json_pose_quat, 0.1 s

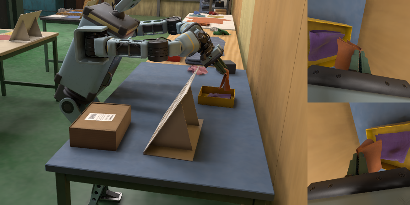R 701 -73 182, 70 -4 -72, -72 3 -70, 3. L 707 22 180, 69 -5 -72, 72 -4 69, 4. Base. Camera 646 -1947 662, -15 93 -34, 98 18 3
{"right": {"position": [0.701, -0.073, 0.182], "rotation": [0.257, -0.641, 0.670, -0.274], "gripper": 0.003}, "left": {"position": [0.707, 0.022, 0.180], "rotation": [0.274, 0.674, 0.637, 0.254], "gripper": 0.004}, "base": [0.000, 0.000, 0.000]}

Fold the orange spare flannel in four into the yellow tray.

{"right": {"position": [0.743, -0.075, 0.182], "rotation": [0.294, -0.624, 0.654, -0.310], "gripper": 0.000}, "left": {"position": [0.749, 0.019, 0.179], "rotation": [0.310, 0.659, 0.623, 0.286]}}
